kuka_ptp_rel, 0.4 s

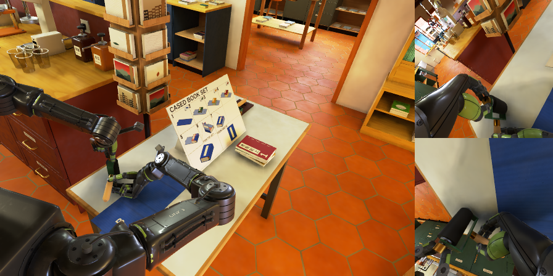R joints 77 34 -100 86 137 -54 94, 426 20 50, -38 92 0, 1 0 -100, 14, tips 15 30 124, 24 59 125, 5 60 125, -10 43 56, -22 41 51. L joints 106 10 -109 97 75 -98 131, 488 52 115, 0 3 -100, -69 -72 -2, 12, tips 17 -34 123, 23 -62 125, 6 -60 124, -10 -43 56, -22 -42 51. Torso joints 376. Base. Camera -120 -442 778, 77 18 -61, 28 -96 7

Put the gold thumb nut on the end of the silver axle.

R: PTP_REL {A1 0.06, A2 -0.01, A3 0.03, A4 -0.04, A5 0.05, A6 -0.08, A7 0.03}
R: GRIP(0.2)
L: PTP_REL {A1 2.25, A2 15.95, A3 -2.41, A4 12.93, A5 -12.24, A6 28.90, A7 -38.28}
L: GRIP(0.0)
L: SET_thumb({thumb_x -0.2, thumb_y -2.3, thumb_z -1.0})
L: SET_index({index_x 0.6, index_y -1.2, index_z 1.1})
L: SET_middle({middle_x 0.9, middle_y -0.8, middle_z 0.6})
